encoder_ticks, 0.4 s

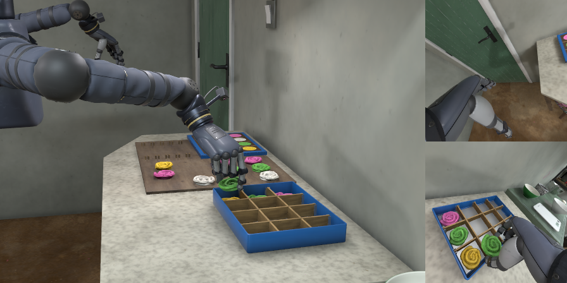R joints 91 75 -103 109 47 -80 112, 521 -456 80, 15 7 -99, 41 -91 0, 33, tips 15 12 125, 15 76 125, 6 45 63, -10 42 56, -22 42 51. L joints 67 107 -47 126 80 -79 51, 380 479 265, 0 0 -100, -88 -48 0, 96, tips 15 12 123, 21 -106 124, 4 -106 125, -13 -107 122, -28 -104 102. Torso joints 641. Base. Camera 148 -1454 436, 31 92 -24, 95 -32 0
3079,2897,872,3291,2586,1143,3317,33,15,12,125,15,76,125,6,45,63,-10,42,56,-22,42,51,2814,3270,1511,3482,2953,1147,2632,96,15,12,123,21,-106,124,4,-106,125,-13,-107,122,-28,-104,102,641,0,0,2048

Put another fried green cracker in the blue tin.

3061,2900,878,3235,2579,1181,3315,17,15,25,124,16,63,123,6,45,63,-11,42,56,-21,41,52,2814,3270,1511,3481,2953,1147,2632,96,15,12,123,21,-106,124,4,-106,125,-13,-107,122,-28,-104,102,641,0,0,2048
